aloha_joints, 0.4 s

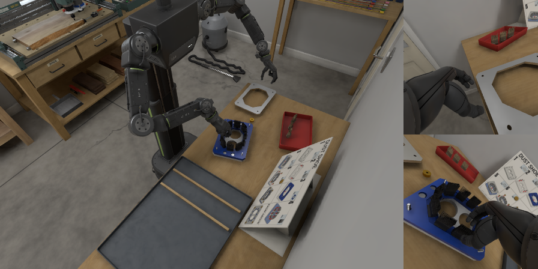R joints 34 42 -74 117 12 -67 64, 418 -94 923, -3 1 -100, 97 23 -3, 29, tips 12 19 104, 20 60 105, 5 60 105, -8 35 51, -18 34 45. L joints 0 79 -43 91 122 -11 -17, 406 421 907, 1 -42 -91, -99 -11 5, 50, tips 13 -8 105, 20 -71 105, 5 -71 105, -8 -34 55, -18 -33 50. Torso joints 883. Base. Camera 831 -752 1873, -40 48 -78, 80 59 -5
[0.007, 1.385, -0.759, 1.592, 2.125, -0.193, -0.294, 0.62, 0.013, -0.008, 0.105, 0.020, -0.071, 0.105, 0.005, -0.071, 0.105, -0.008, -0.034, 0.055, -0.018, -0.033, 0.050, 0.586, 0.738, -1.290, 2.039, 0.214, -1.178, 1.125, 0.35, 0.012, 0.019, 0.104, 0.020, 0.060, 0.105, 0.005, 0.060, 0.105, -0.008, 0.035, 0.051, -0.018, 0.034, 0.045, 0.883, 0.000, 0.000, 0.000]

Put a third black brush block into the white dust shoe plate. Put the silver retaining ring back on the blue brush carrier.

[0.007, 1.384, -0.757, 1.590, 2.126, -0.194, -0.296, 0.62, 0.013, -0.008, 0.105, 0.020, -0.071, 0.105, 0.005, -0.071, 0.105, -0.008, -0.034, 0.055, -0.018, -0.033, 0.050, 0.640, 0.681, -1.264, 2.120, 0.269, -1.320, 1.149, 0.46, 0.012, 0.013, 0.105, 0.020, 0.065, 0.106, 0.005, 0.065, 0.105, -0.008, 0.033, 0.054, -0.017, 0.032, 0.048, 0.883, 0.000, 0.000, 0.000]
